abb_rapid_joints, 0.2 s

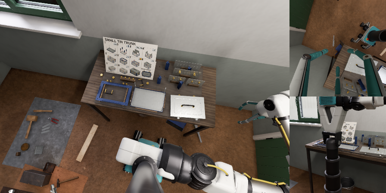R joints 65 93 -54 122 97 -98 -60, 389 -503 280, 0 0 -100, 0 100 0, 81, tips 0 -47 206, 40 24 207, -40 24 207. Torso joints 466. Base. Camera 29 4 1115, 35 11 -93, 29 -96 -1
MoveAbsJ [64.9,93.0,-54.2,122.4,96.5,-98.4,-59.8], vmax, fine, tool0;
g_MoveTo 80.6;
Set_thumb [0.0,-46.5,206.3];
Set_index [40.4,23.6,206.6];
Set_middle [-40.4,23.6,206.6];
Set_torso [465.7];
Set_base [0.0,0.0,0.0];

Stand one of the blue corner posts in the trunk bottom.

g_MoveTo 52.9;
Set_thumb [0.0,-31.5,203.7];
Set_index [28.0,16.2,204.0];
Set_middle [-28.0,16.2,204.0];
